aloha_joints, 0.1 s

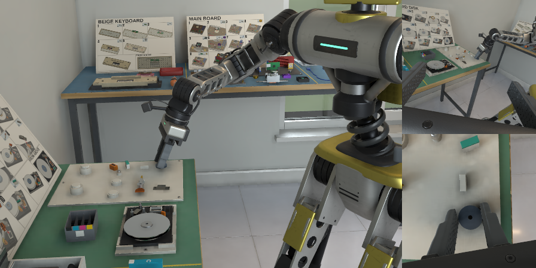R joints -26 61 8 128 -141 75 50, 341 -385 822, 37 -13 -92, -33 -95 0, 31. L joints -27 39 54 121 -41 92 -62, 255 302 1074, 26 -96 -10, -96 -26 -3, 110. Torso joints 407. Base. Camera 845 663 1327, -49 -80 -35, -85 53 -3
[-0.476, 0.676, 0.938, 2.108, -0.713, 1.611, -1.075, 1.00, -0.456, 1.057, 0.131, 2.231, -2.463, 1.313, 0.876, 0.28, 0.407, 0.000, 0.000, 0.000]

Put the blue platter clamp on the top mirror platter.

[-0.476, 0.676, 0.938, 2.108, -0.713, 1.611, -1.075, 1.00, -0.460, 1.083, 0.190, 2.272, -2.410, 1.362, 0.883, 0.22, 0.407, 0.000, 0.000, 0.000]
